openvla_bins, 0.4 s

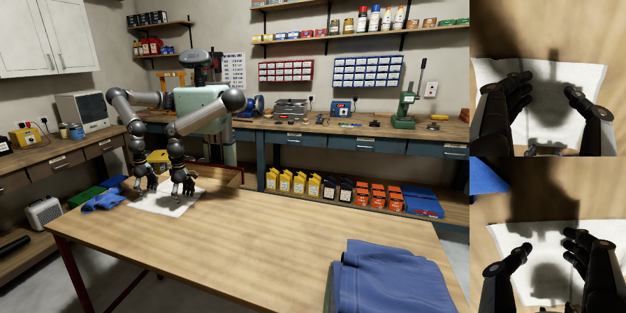R -440 166 1222, 6 92 38, 40 -37 84, 51, tips 0 -35 145, 23 33 147, 0 33 146, -23 33 147. L -241 184 1141, 6 92 38, -42 37 -83, 52, tips 0 37 145, 23 -33 147, 0 -33 147, -23 -33 146. Base. Camera 1463, -5 -93 -37

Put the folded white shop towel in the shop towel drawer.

125 131 124 128 128 128 104 128 128 128 128 128 128 128 128 128 128 128 128 125 132 123 128 128 128 106 128 128 128 128 128 128 128 128 128 128 128 128 128 128 128
